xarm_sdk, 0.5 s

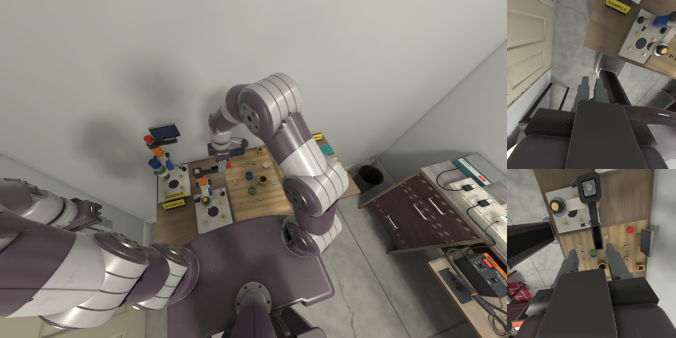R 419 10 327, 0 18 -98, 100 0 0, 54. L 231 372 416, 1 0 -100, 14 -99 0, 13. Base. Camera 6 -18 925, 50 -14 -86, -27 -96 0
right.set_servo_cartesian([418.9, 10.1, 327.3, -179.9, -10.2, 89.8])
right.set_gripper_position(490)
left.set_servo_cartesian([231.0, 371.8, 416.4, 179.8, -0.3, 8.1])
left.set_gripper_position(115)
base.move(0.0, 0.0, 0.0)

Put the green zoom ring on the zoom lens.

right.set_servo_cartesian([403.6, -78.4, 241.1, -179.5, -6.2, 89.7])
right.set_gripper_position(598)
left.set_servo_cartesian([231.2, 372.0, 416.3, 179.9, -0.3, 8.1])
